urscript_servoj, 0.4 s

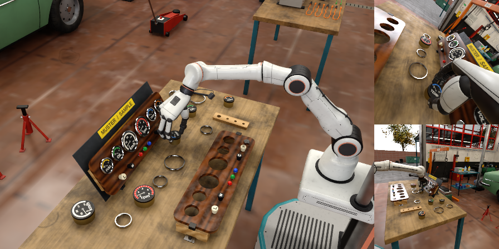R joints -7 40 61 15 72 -89, 761 214 73, -1 0 -100, 44 90 -1, 47, tips 21 32 176, 34 100 178, 8 101 177, -14 61 80, -31 59 72. Torso joints 391. Base. Camera 256 1339 1114, 29 -73 -62, -92 -39 3
servoj([-0.1290, 0.6942, 1.0732, 0.2540, 1.2601, -1.5449])
rq_move(167)
set_thumb([0.021, 0.032, 0.176])
set_index([0.034, 0.100, 0.178])
set_middle([0.008, 0.101, 0.177])
set_ring([-0.014, 0.061, 0.080])
set_little([-0.031, 0.059, 0.072])
set_torso([0.391])
set_base([0.000, 0.000, 0.0000])

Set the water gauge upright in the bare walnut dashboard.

servoj([-0.1756, 0.3838, 1.4825, 0.2695, 0.9576, -1.1857])
rq_move(194)
set_thumb([0.025, 0.067, 0.166])
set_index([0.032, 0.081, 0.173])
set_middle([0.008, 0.083, 0.172])
set_ring([-0.015, 0.061, 0.080])
set_little([-0.030, 0.059, 0.073])
set_base([0.000, 0.000, 0.0003])
